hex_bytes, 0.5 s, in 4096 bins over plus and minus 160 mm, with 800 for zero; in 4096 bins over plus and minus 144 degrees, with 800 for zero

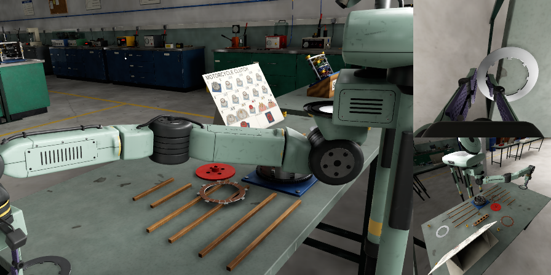R -386 452 533, 0 100 0, 55 0 84, 22. Base. Camera 468, -1 31 95, 100 4 0

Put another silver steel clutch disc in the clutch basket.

4237B760B8017FA7BAEA7800800800
